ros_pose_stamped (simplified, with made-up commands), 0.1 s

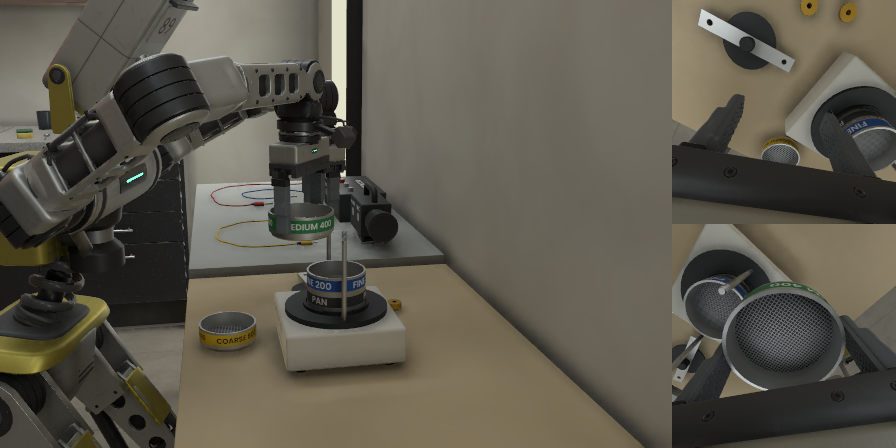R 400 -65 1040, 0 0 -100, -34 -94 0, 101. L 402 210 997, 1 0 -100, 62 -79 1, 77. Base. Camera 537 -1068 1298, -8 96 -26, 100 8 0
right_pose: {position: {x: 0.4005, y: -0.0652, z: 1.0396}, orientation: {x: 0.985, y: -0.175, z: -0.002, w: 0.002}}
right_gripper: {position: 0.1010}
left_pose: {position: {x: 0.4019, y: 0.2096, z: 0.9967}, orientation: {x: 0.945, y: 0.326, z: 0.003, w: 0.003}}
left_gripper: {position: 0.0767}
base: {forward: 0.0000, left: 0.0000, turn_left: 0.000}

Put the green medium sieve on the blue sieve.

right_pose: {position: {x: 0.4222, y: -0.0196, z: 1.0716}, orientation: {x: 0.985, y: -0.175, z: 0.001, w: 0.000}}
right_gripper: {position: 0.0910}
left_pose: {position: {x: 0.3926, y: 0.2466, z: 0.9496}, orientation: {x: 0.960, y: 0.280, z: 0.003, w: 0.003}}
left_gripper: {position: 0.0597}
base: {forward: -0.0001, left: 0.0000, turn_left: 0.000}
